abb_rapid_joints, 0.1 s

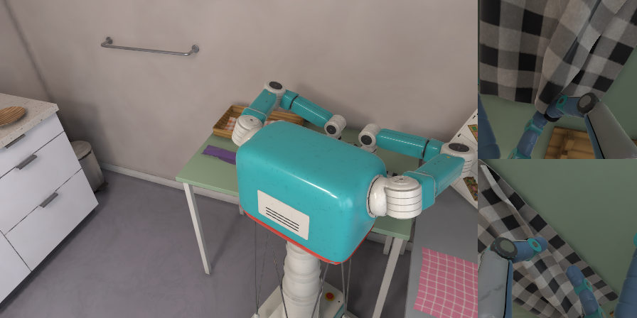R joints 79 30 -77 108 80 -86 -13, 365 -44 68, 0 -1 -100, -29 96 0, 32, tips 0 -23 123, 96 0 108, 0 22 123, -96 0 108. L joints 81 41 -88 110 82 -74 163, 390 114 38, 0 0 -100, -22 -98 0, 0, tips 0 -5 113, 99 0 106, 0 -17 119, -96 0 108. Torso joints 422. Base. Camera -736 -462 1095, 55 56 -62, 66 -75 -9
T_ROB_R: MoveAbsJ [79.4,29.7,-77.3,107.7,80.4,-86.2,-13.4], vmax, fine, tool0;
T_ROB_R: g_MoveTo 32.0;
T_ROB_R: Set_thumb [0.0,-22.9,123.3];
T_ROB_R: Set_index [96.2,0.0,108.4];
T_ROB_R: Set_middle [0.0,22.5,122.8];
T_ROB_R: Set_ring [-96.4,0.0,108.5];
T_ROB_L: MoveAbsJ [81.4,41.4,-87.6,109.7,81.9,-74.1,162.9], vmax, fine, tool0;
T_ROB_L: g_MoveTo 0.0;
T_ROB_L: Set_thumb [0.0,-5.1,113.2];
T_ROB_L: Set_index [98.7,0.0,106.1];
T_ROB_L: Set_middle [0.0,-17.2,119.2];
T_ROB_L: Set_ring [-95.9,0.0,108.3];
Set_torso [421.9];
Set_base [0.0,0.0,0.0];

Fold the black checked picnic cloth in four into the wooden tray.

T_ROB_R: MoveAbsJ [79.3,29.5,-77.2,107.5,80.4,-86.3,-12.3], vmax, fine, tool0;
T_ROB_R: g_MoveTo 32.3;
T_ROB_R: Set_thumb [0.0,-23.6,123.3];
T_ROB_R: Set_index [96.5,0.0,108.1];
T_ROB_R: Set_middle [0.0,22.8,122.9];
T_ROB_R: Set_ring [-96.1,0.0,108.0];
T_ROB_L: Set_thumb [0.0,-8.0,111.0];
T_ROB_L: Set_index [97.9,0.0,106.9];
T_ROB_L: Set_middle [0.0,-6.9,113.9];
T_ROB_L: Set_ring [-96.1,0.0,108.1];
